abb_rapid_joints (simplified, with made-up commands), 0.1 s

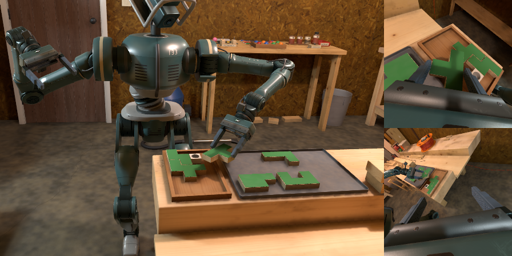R joints -4 61 53 125 -66 89 -3, 343 -338 299, 56 65 -51, 65 -73 -21, 110. L joints 84 74 -98 118 -87 30 -14, 474 202 89, 47 -60 -65, -79 -61 0, 78. Torso joints 303. Base. Camera 1476 -99 602, -90 17 -39, 16 99 5
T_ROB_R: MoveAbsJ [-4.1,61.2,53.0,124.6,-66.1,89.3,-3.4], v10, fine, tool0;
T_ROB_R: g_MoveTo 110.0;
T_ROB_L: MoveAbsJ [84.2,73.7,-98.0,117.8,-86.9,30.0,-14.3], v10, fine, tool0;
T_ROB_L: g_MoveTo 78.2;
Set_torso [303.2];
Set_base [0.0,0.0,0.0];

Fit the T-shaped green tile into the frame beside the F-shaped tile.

T_ROB_L: MoveAbsJ [81.7,67.8,-95.3,120.6,-114.5,32.3,19.6], v300, fine, tool0;
T_ROB_L: g_MoveTo 68.6;
